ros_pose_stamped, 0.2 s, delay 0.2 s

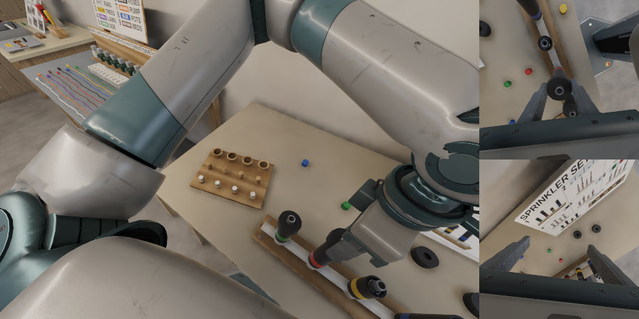R 603 -349 418, 0 0 -100, -83 -55 0, 128. L 298 -95 205, 0 0 -100, -92 38 0, 51. Base. Camera 123 33 567, 56 31 -77, 48 -88 0
right_pose: {position: {x: 0.6031, y: -0.3487, z: 0.4182}, orientation: {x: -0.881, y: 0.472, z: -0.001, w: 0.001}}
right_gripper: {position: 0.1280}
left_pose: {position: {x: 0.2982, y: -0.0955, z: 0.2053}, orientation: {x: 0.555, y: -0.832, z: 0.002, w: 0.001}}
left_gripper: {position: 0.0509}
base: {forward: 0.0000, left: 0.0000, turn_left: 0.000}

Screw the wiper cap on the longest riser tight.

right_pose: {position: {x: 0.6031, y: -0.3485, z: 0.4181}, orientation: {x: -0.881, y: 0.472, z: -0.001, w: 0.000}}
left_pose: {position: {x: 0.2990, y: -0.0942, z: 0.2044}, orientation: {x: 0.087, y: -0.996, z: 0.000, w: -0.002}}
left_gripper: {position: 0.0430}
base: {forward: 0.0001, left: 0.0001, turn_left: 0.000}
